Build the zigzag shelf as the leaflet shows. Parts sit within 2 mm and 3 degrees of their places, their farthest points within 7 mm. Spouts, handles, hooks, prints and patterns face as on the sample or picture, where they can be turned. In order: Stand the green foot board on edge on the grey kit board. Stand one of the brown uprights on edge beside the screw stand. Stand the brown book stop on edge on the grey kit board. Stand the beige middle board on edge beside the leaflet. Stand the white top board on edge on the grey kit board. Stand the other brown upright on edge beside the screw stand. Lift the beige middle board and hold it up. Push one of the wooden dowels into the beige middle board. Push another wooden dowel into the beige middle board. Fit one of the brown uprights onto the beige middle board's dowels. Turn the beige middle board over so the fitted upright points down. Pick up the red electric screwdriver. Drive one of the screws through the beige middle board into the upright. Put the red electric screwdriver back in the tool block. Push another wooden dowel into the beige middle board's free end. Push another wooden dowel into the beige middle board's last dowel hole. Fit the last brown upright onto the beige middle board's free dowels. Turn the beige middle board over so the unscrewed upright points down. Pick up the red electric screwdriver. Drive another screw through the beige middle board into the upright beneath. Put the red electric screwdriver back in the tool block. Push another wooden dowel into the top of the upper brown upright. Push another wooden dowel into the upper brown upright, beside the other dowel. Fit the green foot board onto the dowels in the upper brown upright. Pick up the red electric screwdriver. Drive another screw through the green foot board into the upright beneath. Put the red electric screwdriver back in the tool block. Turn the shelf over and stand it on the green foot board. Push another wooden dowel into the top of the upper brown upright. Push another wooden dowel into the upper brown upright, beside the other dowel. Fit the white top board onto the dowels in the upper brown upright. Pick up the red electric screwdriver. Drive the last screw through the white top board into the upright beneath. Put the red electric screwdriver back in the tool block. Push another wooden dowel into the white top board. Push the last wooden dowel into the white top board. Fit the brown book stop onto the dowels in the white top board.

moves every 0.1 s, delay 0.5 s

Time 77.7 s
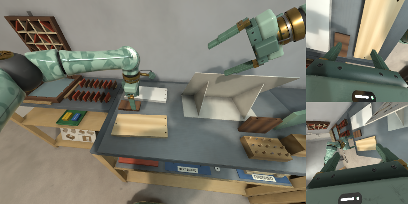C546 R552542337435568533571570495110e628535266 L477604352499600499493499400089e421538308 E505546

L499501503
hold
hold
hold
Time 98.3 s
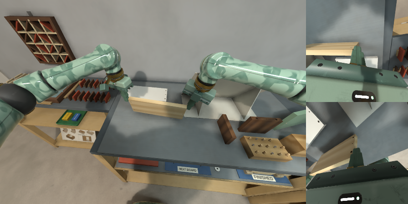C546 R544599333484599504583515447000e610542286 L472600347515599496416515553000e409553302 E505546

R525498479500508501500 L539498495500508498500
R524498479500508502500 L539497495500508498500
R524498479500508502500 L539497495499508498500
R524498479500507501500 L539498494499508498500
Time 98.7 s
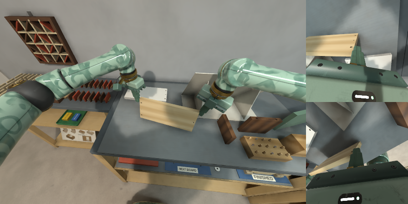C546 R556599325485599506577515438000e621541275 L486600346515599494423515562000e420553307 E505546

R524498480500507501500 L539498494500508498500
R523498481501508501500 L538498495500508498500
R522499482501508501500 L537498494500508498500
R518501484500506502500 L532501494500507498500
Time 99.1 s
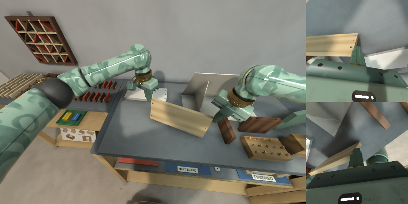C546 R570599315485599507569516429000e630541263 L503600346514599492431515570000e433553309 E505546

R513503488500504502500 L525503495500505498500
R507505493500503501500 L517505496499503498500
R503506496 L511506497
R500506498501501501500 L507506497
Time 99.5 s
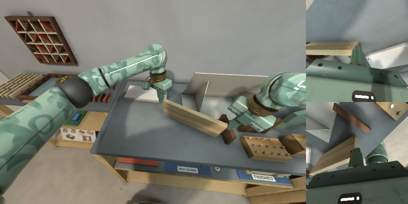C546 R579599309487599509562516423000e636541250 L515600345513599491438515577000e448553310 E505546

R498505500 L504505497
R497502500 L503503496500501499500
R497501501
L503504498
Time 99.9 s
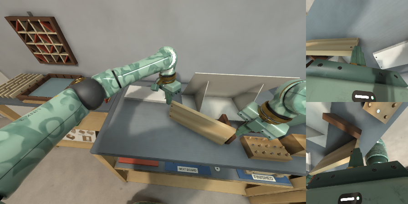C546 R584602305486599509559515420000e638542244 L522602344513599490441515579000e455554309 E505546

hold
hold
hold
R499501503 L504503499
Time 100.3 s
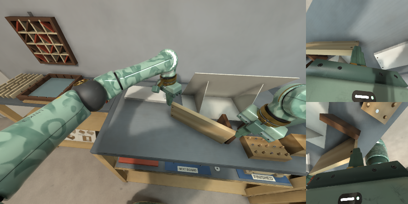C546 R584603305486599510558516420000e638542244 L523604344513599491442515580000e455554309 E505546

R501501505 L505503501
R502501508 L507503504
R503501510 L508503506
R503501509 L508503505
R501501507 L506503502
R499501504 L504502500
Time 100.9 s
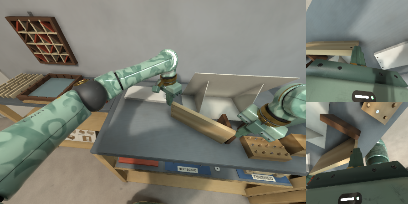C546 R585603305486599510558516420000e638542244 L523604345514599491442515580000e456554309 E505546

L503502498
hold
hold
hold
